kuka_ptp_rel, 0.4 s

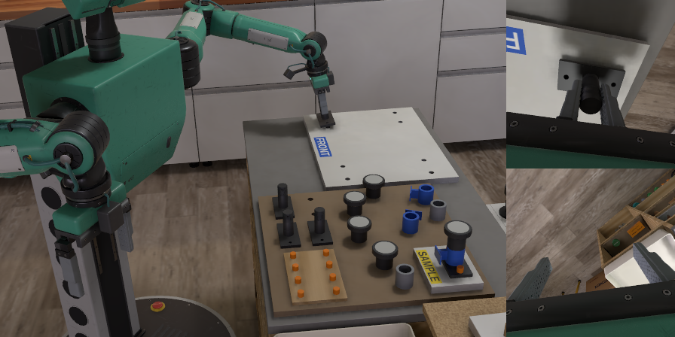R joints 7 111 7 109 114 -96 21, 424 -511 331, 0 0 -100, 0 100 0, 110. L joints 89 117 -100 110 -97 71 -155, 292 695 69, 13 7 -99, -51 86 0, 24. Torso joints 546. Base. Camera 1037 -1128 942, -43 77 -48, 89 46 -5

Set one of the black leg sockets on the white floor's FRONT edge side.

R: PTP_REL {A1 -0.09, A2 0.07, A3 0.07, A4 0.00, A5 0.05, A6 0.03, A7 0.03}
L: PTP_REL {A1 -0.21, A2 -0.27, A3 -0.47, A4 -0.51, A5 0.00, A6 -0.69, A7 -0.20}
L: GRIP(13.3)
